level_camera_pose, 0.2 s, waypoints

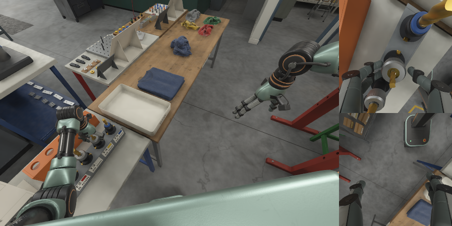R 337 455 326, 0 100 0, -99 0 -16, 126, tips 0 -75 146, 12 74 147, -12 74 147. L -403 710 324, 0 100 0, 100 0 -3, 52, tips 0 35 145, 12 -34 147, -12 -34 146. Base. Camera 875, 0 82 57, 100 0 0
R584614332500600500401500484126t500500500i500500500m500500500 L399678331500600500600500497052t500500500i500500500m500500500 B500500500

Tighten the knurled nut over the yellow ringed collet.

L399678331500600500563500578052t500499500m500501500
